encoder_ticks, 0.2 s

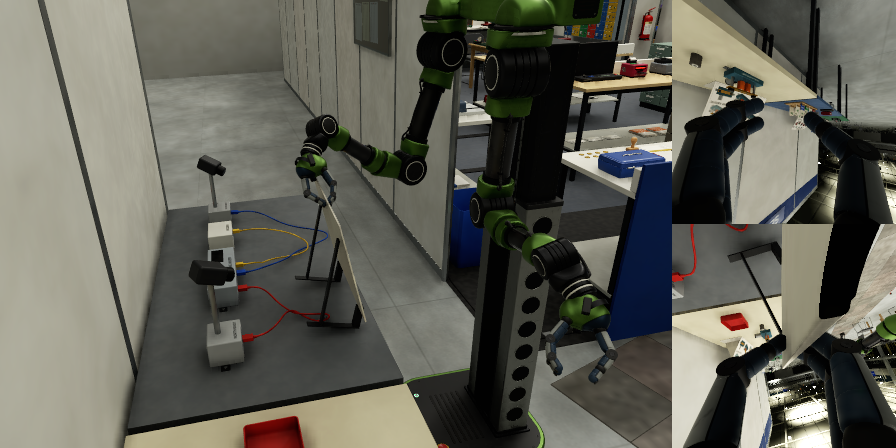R joints -12 12 114 29 -83 -144, 514 31 345, -18 70 -69, -98 -9 16, 0, tips 0 -3 144, 12 12 146, -12 10 146. L joints 84 -14 116 -19 -40 -94, 169 696 229, 51 64 -58, -79 62 0, 44, tips 0 31 145, 12 -30 146, -12 -30 147. Torso joints 816. Base. Camera 742 1347 899, -17 -89 -42, -98 21 -3
1908,2183,3350,2373,1102,405,0,0,-3,144,12,12,146,-12,10,146,3005,1889,3365,1835,1592,981,44,0,31,145,12,-30,146,-12,-30,147,816,0,0,2048

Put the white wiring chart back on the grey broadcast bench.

1919,2246,3249,2380,1080,406,0,0,23,127,12,-12,134,-12,-14,133,3005,1888,3367,1835,1591,981,44,0,32,145,12,-30,146,-12,-30,146,816,0,0,2048
